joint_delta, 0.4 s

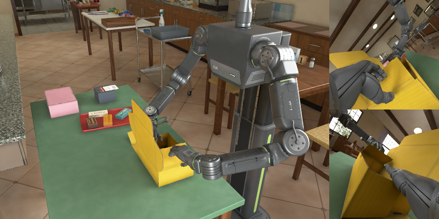R joints 5 34 -36 86 114 -36 -81, 414 -84 26, 9 56 -82, 50 69 53, 26, tips 47 87 63, 23 122 80, 4 129 85, -14 122 82, -34 103 72. L joints 8 37 -24 91 112 -62 -88, 418 122 107, 8 -59 -80, -11 80 -60, 38, tips 13 -14 105, 18 -65 105, 3 -65 105, -10 -65 102, -23 -66 92. Torso joints 812. Base. Camera 902 884 796, -43 -78 -46, -88 48 0

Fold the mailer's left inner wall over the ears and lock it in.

R501485506472515483484499t500500500i500500501m500499500r500500500l498498502 L528499448504411531554500t500500500i500499501m500500500r500499500l500500500 T499 B500500500
